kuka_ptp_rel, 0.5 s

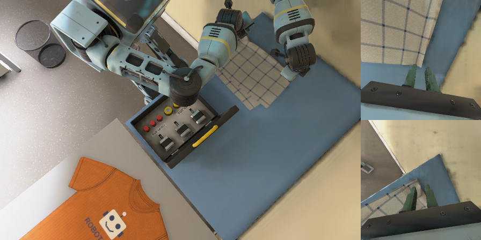R joints 113 -3 -96 97 -110 55 -45, 387 214 869, 9 53 -84, 47 72 51, 22. L joints 119 10 -100 56 -99 95 -143, 641 155 869, 2 33 -94, 15 93 33, 22. Torso joints 380. Base. Camera 640 -478 1829, -24 23 -94, 81 58 -7

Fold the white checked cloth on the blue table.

R: PTP_REL {A1 0.67, A2 0.43, A3 -0.15, A4 1.18, A5 -0.14, A6 1.17, A7 1.17}
R: GRIP(0.0)
L: PTP_REL {A1 0.03, A2 -0.10, A3 0.61, A4 0.62, A5 0.54, A6 0.02, A7 0.66}
L: GRIP(0.3)
